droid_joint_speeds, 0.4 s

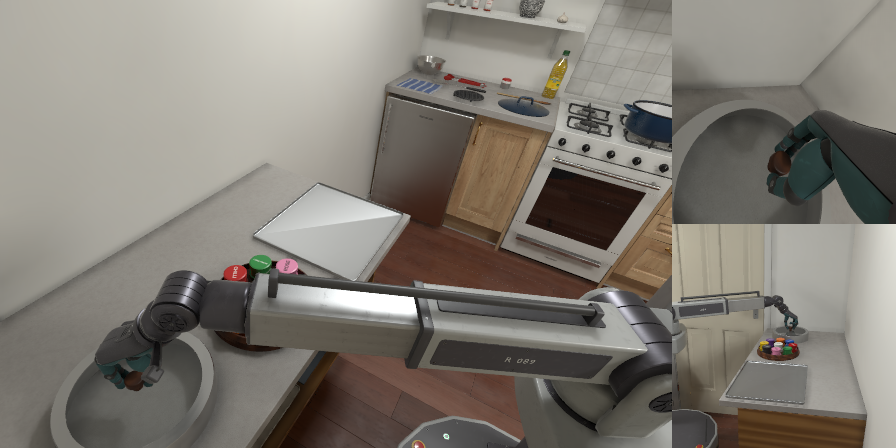R joints -7 93 217 -2 -56 3, 850 111 937, 0 0 -100, 100 9 0, 28, tips 15 22 122, 24 65 123, 6 65 123, -9 31 78, -19 32 70. Torso joints 601. Camera 508 419 1565, 5 -80 -60, -99 -13 9

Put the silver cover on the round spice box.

[0.00, 0.00, 0.000, 0.00, 0.00, 0.00, 0.89, 0.002, 0.021, -0.005, -0.003, -0.011, -0.003, -0.002, -0.011, -0.004, 0.003, -0.003, -0.014, 0.004, -0.003, -0.017, 0.000]
